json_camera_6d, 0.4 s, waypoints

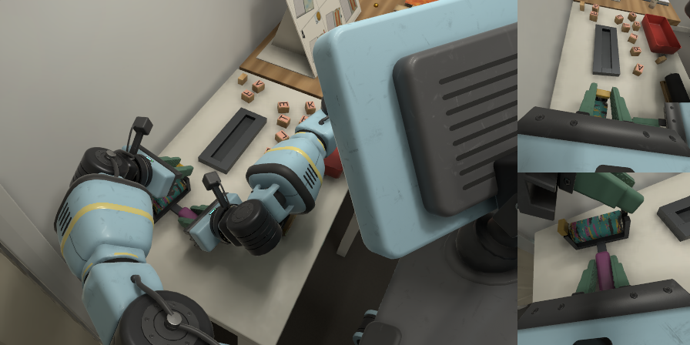R -140 90 792, -64 0 77, 61 -61 51, 26. L -160 -12 791, 43 -9 90, 80 51 -33, 25. Base. Camera 705, 5 -61 -79
{"right": {"position": [-0.140, 0.090, 0.792], "rotation": [-0.468, -0.793, -0.389, 0.608, -0.609, 0.510], "gripper": 0.026}, "left": {"position": [-0.160, -0.012, 0.791], "rotation": [0.425, -0.858, -0.288, 0.796, 0.505, -0.332], "gripper": 0.025}, "base": [0.000, 0.000, 0.000]}

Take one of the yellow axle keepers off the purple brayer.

{"right": {"position": [-0.140, 0.094, 0.797], "rotation": [-0.470, -0.793, -0.388, 0.607, -0.610, 0.510], "gripper": 0.000}, "left": {"position": [-0.193, 0.009, 0.746], "rotation": [0.423, -0.858, -0.290, 0.798, 0.505, -0.329], "gripper": 0.002}, "base": [0.001, 0.000, 0.000]}
